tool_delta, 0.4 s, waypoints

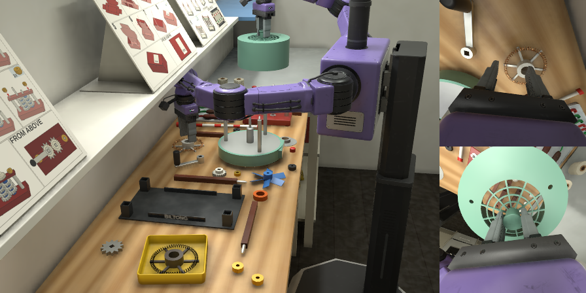R 168 385 1973, 0 100 0, -49 0 87, 35. L -133 644 1528, 1 100 -1, -48 1 88, 57. Base. Camera 704, -1 41 91, 100 3 0

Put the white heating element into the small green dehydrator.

R500499499500500500490 L490534499499500500500
